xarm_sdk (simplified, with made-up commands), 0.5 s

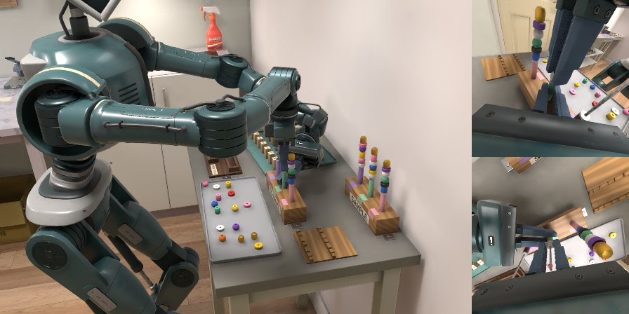R 471 -28 913, 0 0 -100, -3 -100 0, 16. L 472 -27 866, -44 -83 -34, -88 47 0, 11. Base. Camera 423 -1051 1478, -6 88 -47, 100 4 -6
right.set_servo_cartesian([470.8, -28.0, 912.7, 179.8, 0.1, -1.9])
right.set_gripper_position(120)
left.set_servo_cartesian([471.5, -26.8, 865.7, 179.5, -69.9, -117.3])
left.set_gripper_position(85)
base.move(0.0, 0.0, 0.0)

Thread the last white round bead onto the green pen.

right.set_servo_cartesian([470.8, -27.9, 912.6, 179.8, 0.0, -1.9])
right.set_gripper_position(236)
left.set_servo_cartesian([471.5, -26.7, 865.8, 179.4, -69.9, -117.2])
left.set_gripper_position(1)
base.move(-0.1, -0.1, 0.0)
